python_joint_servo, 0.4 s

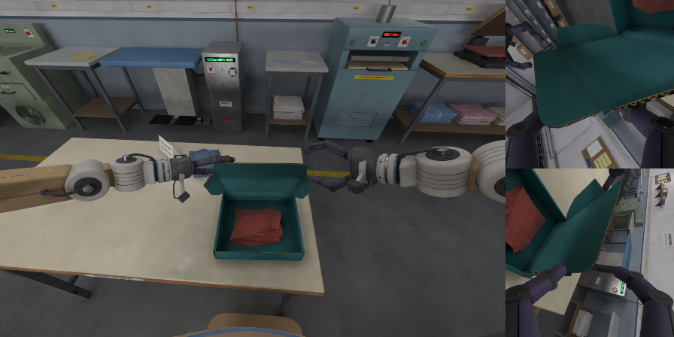R joints 96 59 -110 122 -14 -7 97, 454 -129 334, 49 73 -47, 38 30 87, 60, tips 0 -38 146, 0 38 147. L joints 74 53 -102 104 4 8 39, 485 108 294, 45 -85 -27, 37 45 -81, 62, tips 0 40 146, 0 -39 147. Torso joints 605. Base. Camera 98 5 677, 70 4 -71, 6 -100 0
right.servo_j([1.682, 1.029, -1.911, 2.127, -0.239, -0.129, 1.690])
right.gripper.move(0.060)
right.move_thumb(0.000, -0.038, 0.146)
right.move_index(0.000, 0.038, 0.147)
left.servo_j([1.298, 0.924, -1.780, 1.812, 0.063, 0.145, 0.683])
left.gripper.move(0.062)
left.move_thumb(0.000, 0.040, 0.146)
left.move_index(0.000, -0.039, 0.147)
torso.move(0.605)
base.move(0.000, 0.000, 0.000)

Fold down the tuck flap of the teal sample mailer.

right.servo_j([1.646, 0.961, -1.886, 2.217, -0.242, -0.388, 1.896])
right.move_index(0.000, 0.039, 0.147)
left.servo_j([1.297, 0.924, -1.781, 1.812, 0.065, 0.144, 0.681])
left.move_index(0.000, -0.038, 0.146)
